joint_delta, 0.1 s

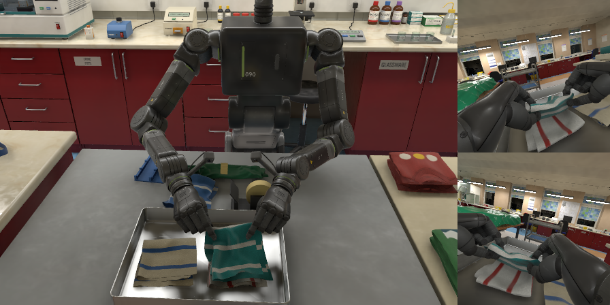R joints 45 31 -43 75 47 -19 28, 682 -146 872, 44 53 -72, 85 0 52, 0, tips 15 39 123, 16 55 124, 6 45 63, -10 43 56, -22 42 51. L joints 46 5 -43 68 6 -27 53, 680 -54 874, 45 -53 -72, -85 0 -52, 0, tips 16 -38 124, 18 -54 125, 6 -45 63, -10 -43 56, -22 -41 51. Torso joints 274. Base. Camera 1390 -91 1520, -86 -2 -51, -2 100 0

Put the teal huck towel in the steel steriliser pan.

R500503498505505467511500t501514495i502487495m500500501r500500500l501500501 L503506491507534467494500t501485495i502515494m500500500r500500500l500500500 B500500500
